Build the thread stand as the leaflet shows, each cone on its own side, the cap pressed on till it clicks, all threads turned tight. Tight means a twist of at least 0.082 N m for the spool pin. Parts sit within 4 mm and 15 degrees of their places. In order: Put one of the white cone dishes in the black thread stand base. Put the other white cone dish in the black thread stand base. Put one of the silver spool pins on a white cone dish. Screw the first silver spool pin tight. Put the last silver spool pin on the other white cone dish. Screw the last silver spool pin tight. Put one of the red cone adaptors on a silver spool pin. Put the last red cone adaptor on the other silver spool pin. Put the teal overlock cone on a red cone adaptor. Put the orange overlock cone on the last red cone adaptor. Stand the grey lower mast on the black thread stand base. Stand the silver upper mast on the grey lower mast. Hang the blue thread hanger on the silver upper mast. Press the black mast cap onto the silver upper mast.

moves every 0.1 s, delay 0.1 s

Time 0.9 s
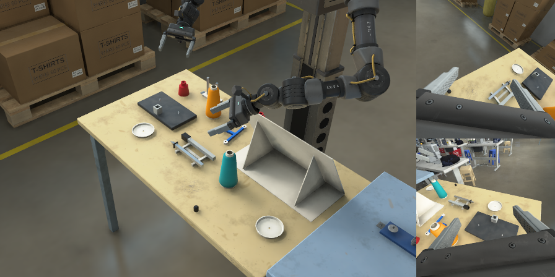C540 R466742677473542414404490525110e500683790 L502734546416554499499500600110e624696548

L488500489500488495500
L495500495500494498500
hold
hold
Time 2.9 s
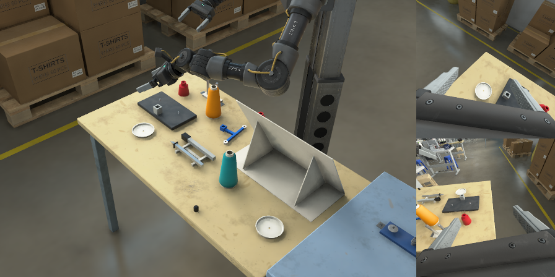C540 R481742746433542439429490570110e563683826 L442734613425557532539500592110e554697557

B500500423
B500500429
L500500499 B500500434
R499499499 B500500443
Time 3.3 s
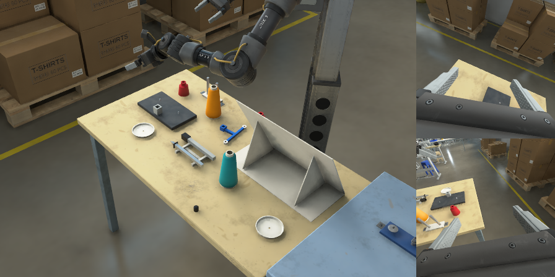C540 R499742772421542456447490584110e602683831 L430734653434557549560500580110e522697574

L500500498 B500500452
B500500463
R500500499 B500500473
L500500498 B500500484
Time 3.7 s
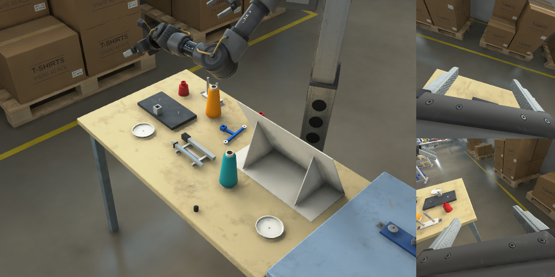C540 R510742783416542465458490590110e619683830 L428734672440557556568500573110e510697583

R499500498 L500500497
hold
R499500499 L500500499
hold
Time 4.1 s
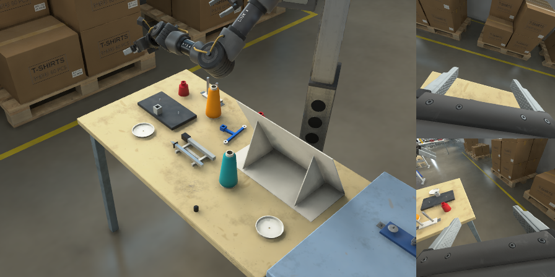C540 R511742784416542466459490590110e620683829 L428734674441557557569500572110e509697584

hold
L502507493
L504516484499498499500
L507528472499496497500
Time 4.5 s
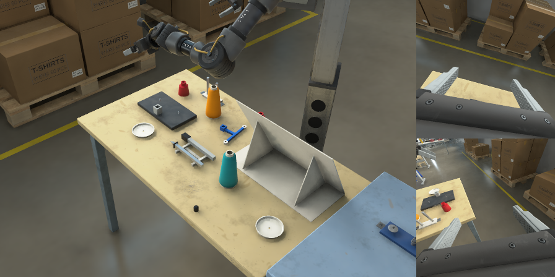C540 R510742784416542466459490590110e620683829 L428737671441558556569500573110e510697582

L508535466498493495500
L509541461497490493500
L509543460496487492500
L509545459496484491500
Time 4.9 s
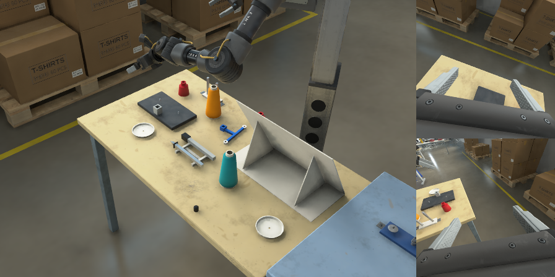C540 R510742784416542466458490590110e620683829 L432752657440565547559497581110e517699578

L508544460496483491500
L509544459496482491500
L509542459495482491500
L511542458495482491500
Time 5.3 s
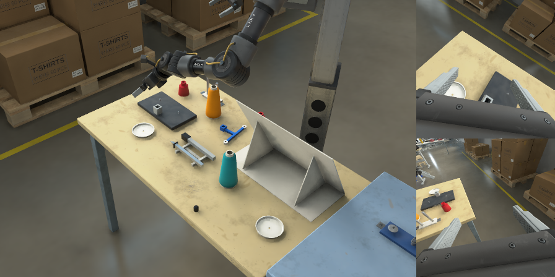C540 R510742784416542466458490590110e620683829 L435769641439574529538496592110e522702577

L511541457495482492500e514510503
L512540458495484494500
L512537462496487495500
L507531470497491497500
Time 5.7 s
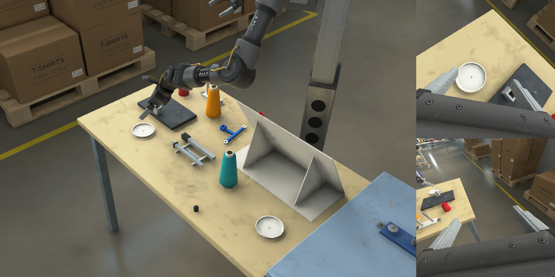C540 R510742784416542466458490590110e620683829 L439783627442580513520498598110e526704578

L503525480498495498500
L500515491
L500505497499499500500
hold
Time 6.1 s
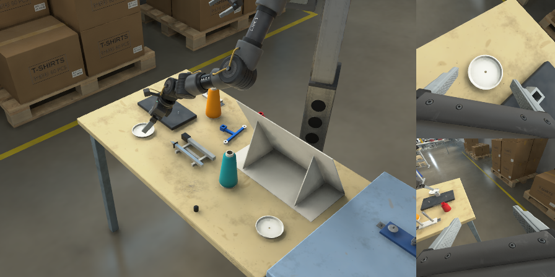C540 R510742784416542466459490590110e620683829 L440791620443582507513500599110e527706580

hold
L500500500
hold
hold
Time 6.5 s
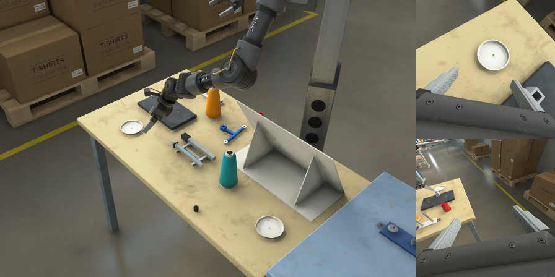C540 R510742784416542466459490590110e620683829 L440791620443582507513500599110e527706580

hold
L499500501
L491501504
L482502507
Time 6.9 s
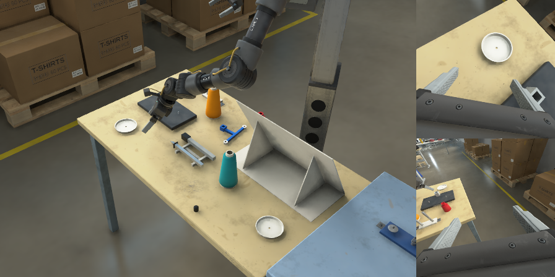C540 R511742784416542466458490590110e620683829 L439791620443582507513500599110e527707581

L470504511
L464505515
L466504514
L475502511
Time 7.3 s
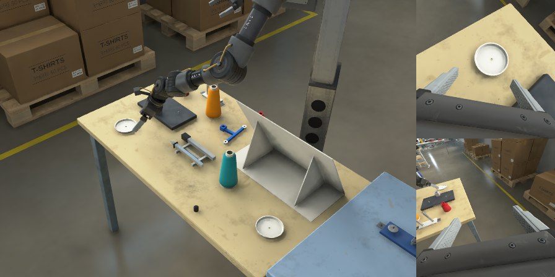C540 R510742784416542466459490590110e620683829 L427793625443582507513500599110e517707592

L487501505
L495500502501500500500
hold
hold
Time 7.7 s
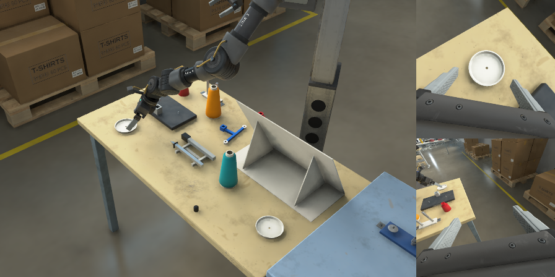C540 R511742784416542466458490590110e620683829 L423793627443582508513500599110e514706595

hold
L493499502
L487499504
L488499505
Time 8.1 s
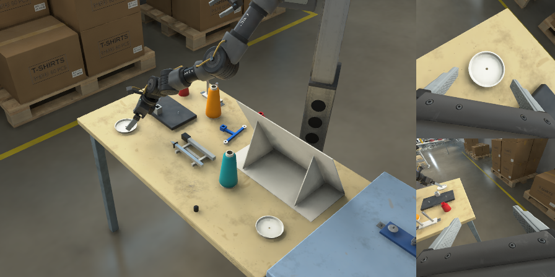C540 R511742784416542466459490590110e620683829 L421793627443582508513500599110e512706597

hold
hold
hold
hold
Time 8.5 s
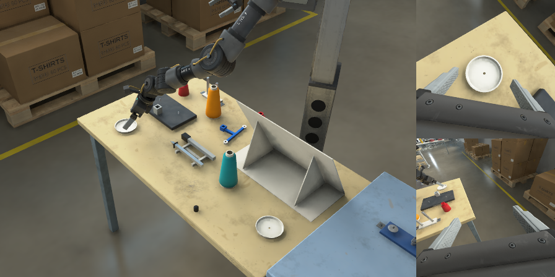C540 R510742784416542466459490590110e620683829 L420793628443582508513500599110e511706599

L495509500
L490518501
L487523502
L489520502
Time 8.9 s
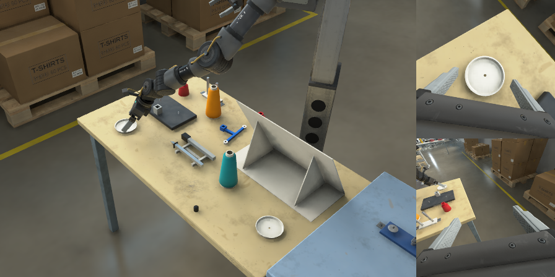C540 R510742784416542466459490590110e620683829 L417799628443582508513499599110e506705607

L493513501
L498504500499499500500
hold
hold
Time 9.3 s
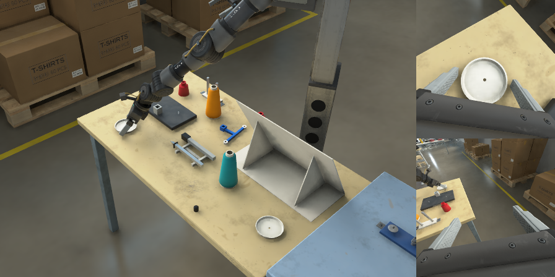C540 R510742784416542466459490590110e620683829 L415802629443582507513500599110e502703616

L500501499
L500501500500500500474
hold
hold
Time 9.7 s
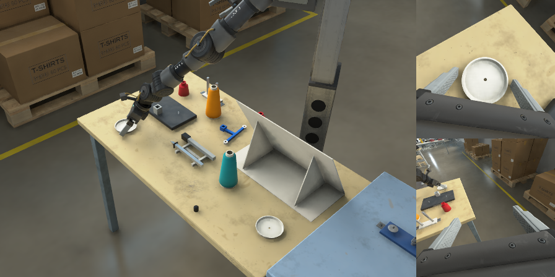C540 R510742784416542466459490590110e620683829 L415802629443582507512500599096e502703617

hold
hold
L500500500
L500500500500500500492
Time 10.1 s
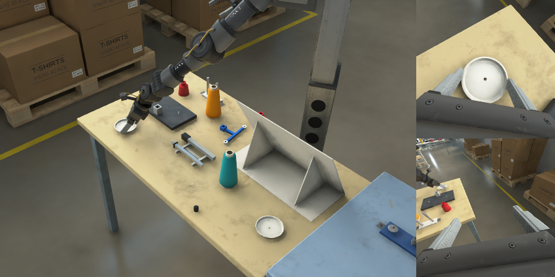C540 R510742784416542466459490590110e620683829 L415802628443582507512500599091e502703617

hold
hold
hold
L500490504
L501480511501500500500
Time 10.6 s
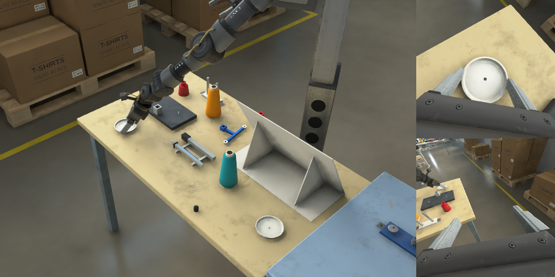C540 R510742784416542466459490590110e620683829 L415802629443582507512500599091e503704615

L507474526502501500500
L513476541503502501500e519511483
L519481552504502501500e519513495
L522485554504503501500e517513502
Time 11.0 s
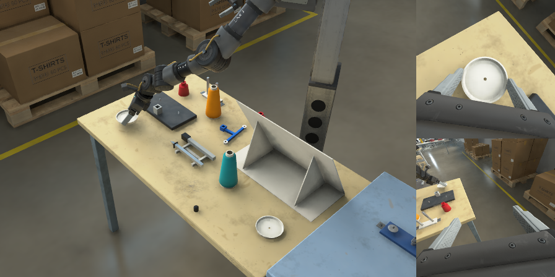C540 R510742783416542466458490590110e620683829 L417794637443582509513498599091e508706606

L527489554503505500500
L532492552502507500500
L538495547500510500500
L542496542499513500500
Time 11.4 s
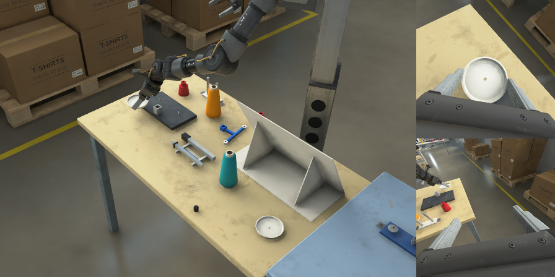C540 R510742784416542466458490590110e620683829 L429789660443581516520495598091e516711607

L545500531496518500500
L544504520495520500500
L531512507496515500500
L516516501499508500500e508504498
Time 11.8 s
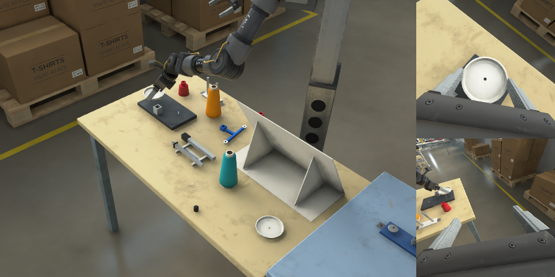C540 R510742784416542466458490590110e620683829 L446789671448582525542500591091e520713602

L505513498
hold
hold
hold
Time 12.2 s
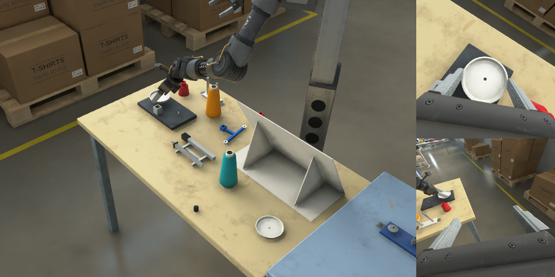C540 R510742784416542466458490590110e620683829 L448793671449582526546500589091e521714603

hold
hold
L499502501
L499503501
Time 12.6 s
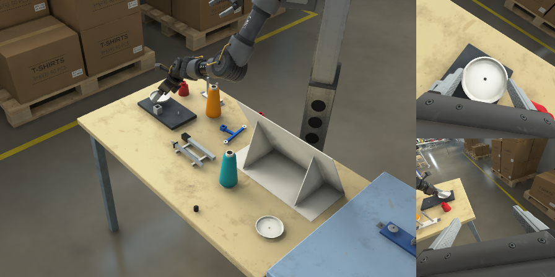C540 R510742784416542466459490590110e620683829 L448793671449582526546500589091e521714603

L500505501
L500506501
L500507500
L500505500
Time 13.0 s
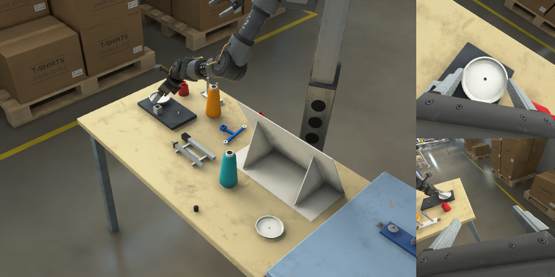C540 R511742784416542466459490590110e620683829 L448795671449582526546500589091e521714605

L500505500
L499502500
hold
hold
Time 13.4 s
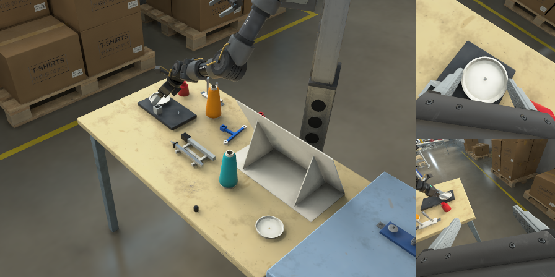C540 R510742784416542466458490590110e620683829 L448796671449582526546500589091e521714605

L500502500
L500505500500500500517
L500505500
hold
hold
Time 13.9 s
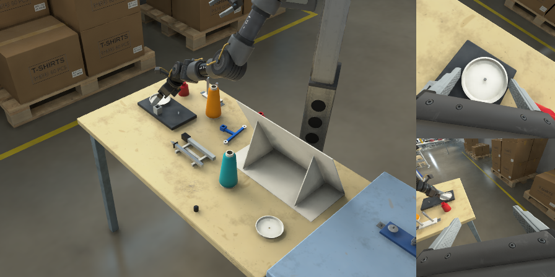C540 R510742784416542466459490590110e620683829 L448798671449582526546500589108e521714606

hold
hold
L501489498
L503477494
L507467481500498499500
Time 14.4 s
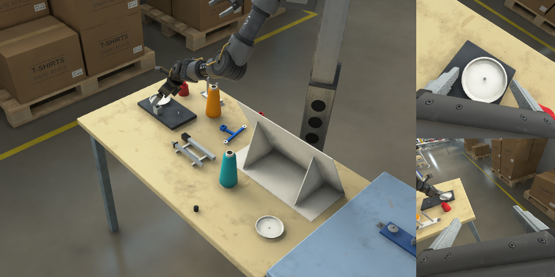C540 R510742784416542466458490590110e620683829 L448794671449582526546500589108e521714603

L513465468499497498500
L518472455499496498500
L520481448499495497500
L521490443500493496500e521486455
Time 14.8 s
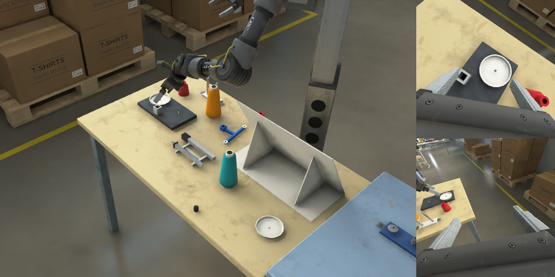C540 R510742784416542466458490590110e620683829 L455783655450584523541500591108e526709586

L521493442499492495500e521484458
L521496441499491495500
L521495440499491495500
L521496440499490494500
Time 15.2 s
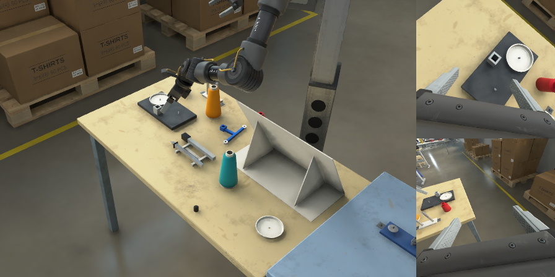C540 R510742784416542466458490590110e620683829 L463780633453587517530498595108e533702570

L521496440498489494500
L522497441498488494500
L523497442498488493500
L523497441498486493500
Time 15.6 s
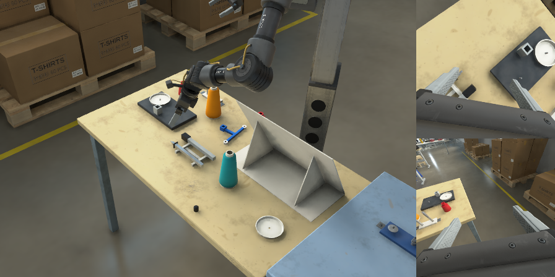C540 R510742784416542466458490590110e620683829 L471779610459591508515498599108e538691556

L523497442498486493500
L525498442498485492500e510472478
L525497441498484492500
L526497442497483492500
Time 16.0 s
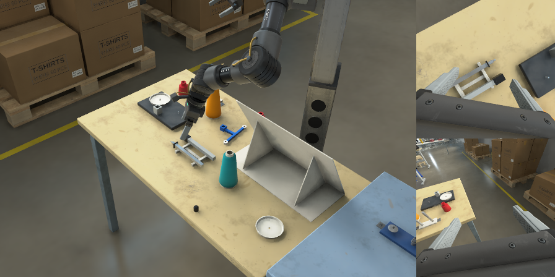C540 R510742784416542466458490590110e620683829 L481778587467594498495500600108e542680547

L527497442497482492500
L528498444497481492500
L530498444497480493500
L532499444497478493500
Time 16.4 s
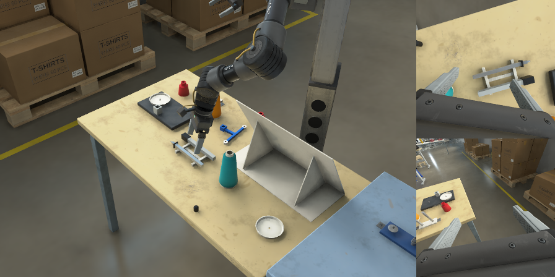C540 R510742784416542466458490590110e620683829 L491777565478597488470505595108e543668541

L533499445497477493500
L534500446497476494500
L535501447496475495500
L536502449496474496500
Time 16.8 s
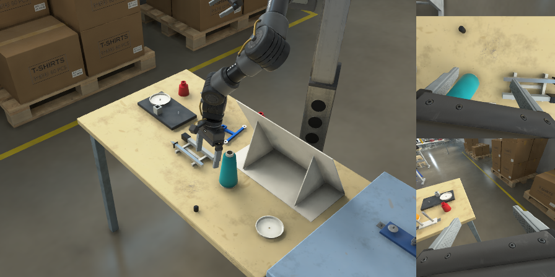C540 R510742784416542466458490590110e620683829 L504777544491598480442512581108e544659538

L539502450495473497500
L541504452494472499500
L541506453493471502500e514500497
L543508454491470504500e522504497
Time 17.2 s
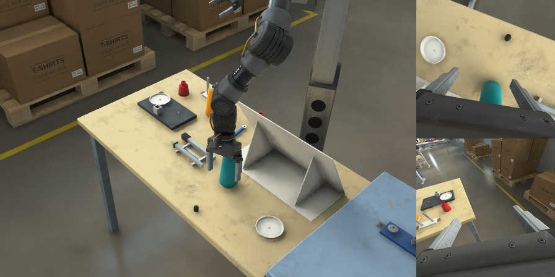C540 R510742784416542466458490590110e620683829 L520778525502596472417518553108e547656536

L545509456490469505500
L547511459488469507500
L547514462486469509500
L548518466484471510500
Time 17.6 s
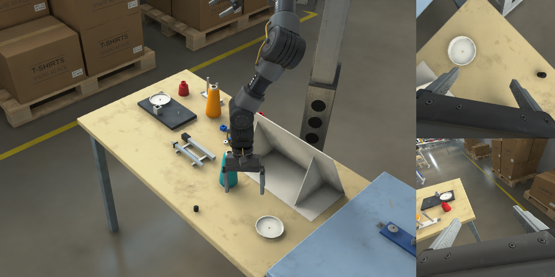C540 R510742784416542466458490590110e620683829 L535782511508592462403515517108e554659536

L546520469483473510500
L537519476485479508500
L527517484488485506500
L513510492493493504500
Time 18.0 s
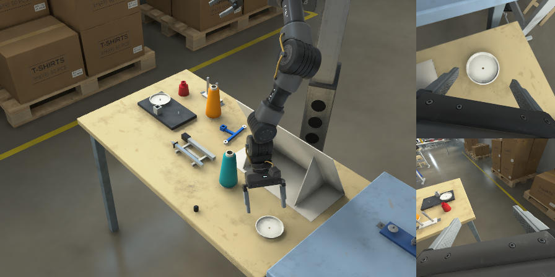C540 R511742784416542466458490590110e620683829 L553790499513583446402502480108e569672540

hold
hold
hold
L500500500
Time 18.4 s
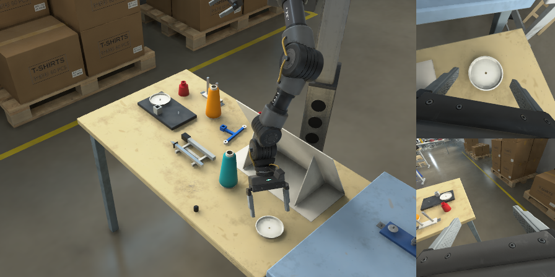C540 R510742784416542466459490590110e620683829 L554791498512582444402500478108e570674541

L500505498
L500512495
L500518492
L500521490
L500520490
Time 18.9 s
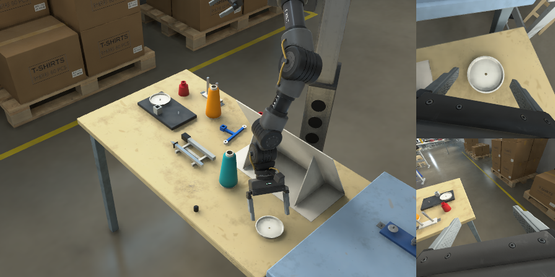C540 R510742784416542466458490590110e620683829 L554796496512582444402500478108e569680545

L502518492
L501513494
hold
hold
